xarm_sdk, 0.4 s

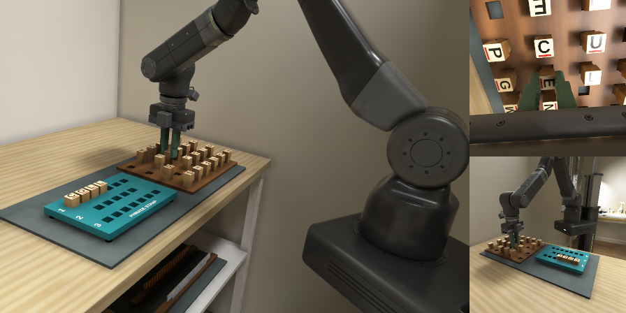R 613 213 50, 0 0 -100, -84 -55 0, 19. Base. Camera -258 613 403, 77 -54 -34, -53 -84 13
arm.set_servo_cartesian([612.6, 213.2, 50.2, 179.9, 0.1, -57.0])
arm.set_gripper_position(146)
base.move(0.0, 0.0, 0.0)

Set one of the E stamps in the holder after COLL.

arm.set_servo_cartesian([609.7, 218.0, 102.7, 180.0, 0.0, -61.4])
arm.set_gripper_position(0)
